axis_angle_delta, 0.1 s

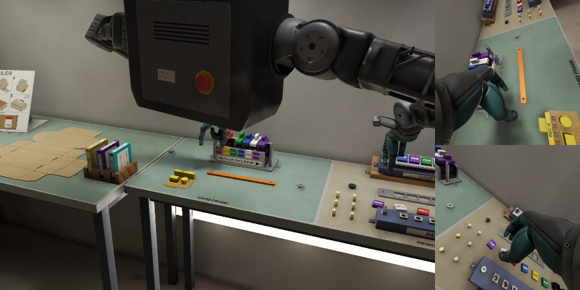R 424 -327 173, 0 0 -100, 94 35 0, 36, tips 15 21 124, 24 72 125, 6 73 125, -10 40 66. L 361 273 107, -27 15 -95, -63 72 29, 35, tips 15 -12 124, 15 -81 125, 6 -43 74, -10 -40 66. Base. Camera -686 -541 650, 74 55 -38, 60 -80 0

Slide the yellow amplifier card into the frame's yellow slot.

right position: 0.0 0.0 0.0; rotation: -0.99 0.07 -0.09 0.1; thumb: 0.0 0.0 0.0; index: 0.0 0.0 0.0; middle: 0.0 0.0 0.0; ring: 0.0 0.0 0.0
left position: -2.6 1.8 -1.7; rotation: -0.68 0.44 -0.59 13.7; gripper: 3.5; thumb: -0.1 0.0 0.0; index: 0.0 0.0 0.0; middle: 0.0 0.0 0.0; ring: 0.0 0.0 0.0
